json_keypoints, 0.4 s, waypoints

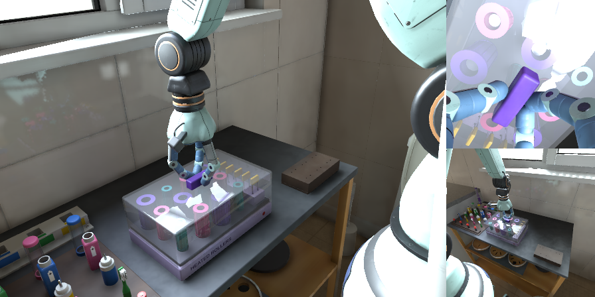R 401 68 891, -3 0 -100, 100 6 -2, 15, tips 0 -22 146, 6 10 143, -8 10 143. Base. Camera -95 446 1272, 66 -60 -46, -69 -72 -5
{"arm": {"points": [404.1, 67.7, 1010.5, 383.6, 66.9, 890.9, 418.6, 69.0, 890.1], "thumb": [0.0, -22.2, 146.2], "index": [6.2, 10.0, 143.1], "middle": [-8.0, 9.8, 142.9]}, "base": [0.0, 0.0, 0.000]}

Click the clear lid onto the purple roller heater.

{"arm": {"points": [390.5, 66.7, 1051.3, 356.9, 65.0, 932.0, 418.4, 68.8, 930.6], "thumb": [0.0, -33.9, 146.5], "index": [23.6, 15.8, 145.5], "middle": [-23.6, 15.5, 145.3]}}
